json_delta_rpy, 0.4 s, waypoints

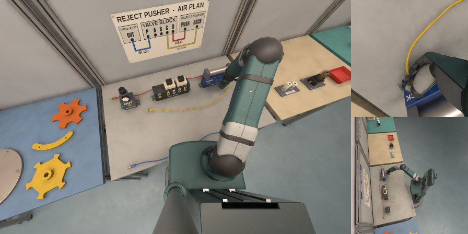R 648 -214 898, 66 -56 -50, -19 53 -83, 0, tips 19 35 106, 19 52 108, 7 44 66. Base. Head 0 64. Camera 1 172 1628, 44 0 -90, 0 -100 0

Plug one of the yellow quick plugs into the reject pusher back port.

{"arm": {"position": {"x": -2.5, "y": -4.9, "z": 0.3}, "rotation": {"roll": -0.2, "pitch": 0.0, "yaw": -0.2}, "thumb": {"thumb_x": -0.1, "thumb_y": 15.7, "thumb_z": -8.3}, "index": {"index_x": 2.4, "index_y": -13.3, "index_z": -9.3}, "middle": {"middle_x": 0.0, "middle_y": 1.0, "middle_z": -0.9}}, "base": {"forward": 0.1, "left": 0.0, "turn_left": 0.0}}
